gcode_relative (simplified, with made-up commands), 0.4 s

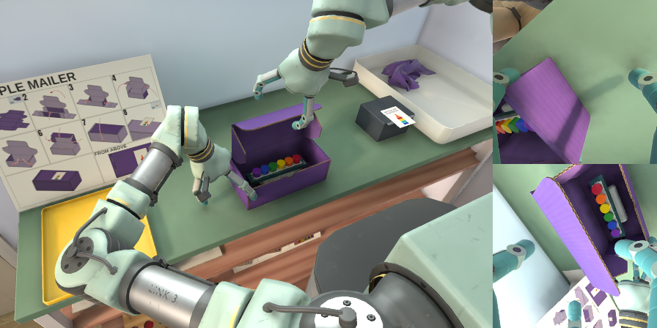R 505 19 262, 46 1 -89, -45 86 -23, 100, tips 0 -58 146, 50 29 147, -51 29 146. L 503 161 50, 0 -37 -93, 0 93 -37, 132, tips 0 74 147, 64 -37 146, -65 -37 146. Base. Camera 22 337 665, 62 -29 -73, -42 -91 0

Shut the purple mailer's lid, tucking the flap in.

T1 G91 G1 X16.1 Y-0.6 Z-0.9 A-0.2 B7.9 C-0.3 S100.4
T2 G91 G1 X0.0 Y0.0 Z0.0 A0.0 B0.0 C0.0 S117.1
T2 M100 (middle) 1.1 1.1 0.7
